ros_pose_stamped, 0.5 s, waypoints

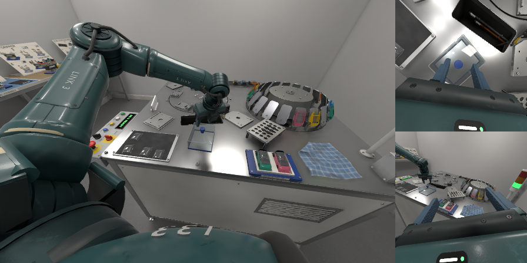R 338 -335 326, 76 65 -7, 62 -68 39, 110. L 530 246 102, 24 33 -91, 80 -59 0, 50. Base. Head 29 40. Camera 103 41 445, 67 37 -64, 48 -88 0
right_pose: {position: {x: 0.3385, y: -0.3351, z: 0.3256}, orientation: {x: -0.622, y: -0.384, z: -0.674, w: 0.104}}
right_gripper: {position: 0.1100}
left_pose: {position: {x: 0.5305, y: 0.2460, z: 0.1017}, orientation: {x: -0.873, y: -0.440, z: -0.186, w: 0.097}}
left_gripper: {position: 0.0496}
base: {forward: 0.0000, left: 0.0000, turn_left: 0.000}
head: {pan: 0.505, tilt: 0.700}

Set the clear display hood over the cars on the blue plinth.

right_pose: {position: {x: 0.3386, y: -0.3354, z: 0.3254}, orientation: {x: -0.623, y: -0.384, z: -0.674, w: 0.104}}
left_pose: {position: {x: 0.5284, y: 0.2467, z: 0.0604}, orientation: {x: -0.872, y: -0.441, z: -0.187, w: 0.100}}
left_gripper: {position: 0.0502}
base: {forward: 0.0000, left: -0.0001, turn_left: 0.000}
